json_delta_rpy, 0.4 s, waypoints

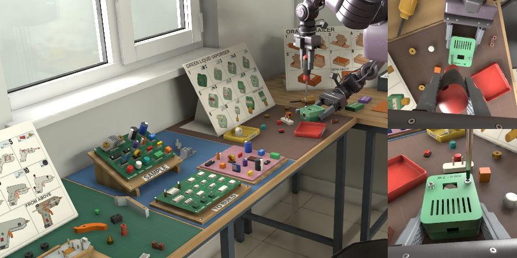R 454 -67 758, 20 87 -45, 97 -23 0, 66. L 485 -49 956, -1 0 -100, -98 19 1, 33. Base. Camera -827 1508 1478, 75 -56 -36, -62 -78 -6

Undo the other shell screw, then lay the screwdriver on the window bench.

{"right": {"position": {"x": -0.1, "y": -0.1, "z": 0.2}, "grip": 0.51}, "left": {"position": {"x": -2.3, "y": 0.1, "z": 0.4}, "rotation": {"roll": 0.1, "pitch": 0.0, "yaw": -21.6}, "grip": 0.21}, "base": {"forward": -0.1, "left": 0.1, "turn_left": 0.0}}
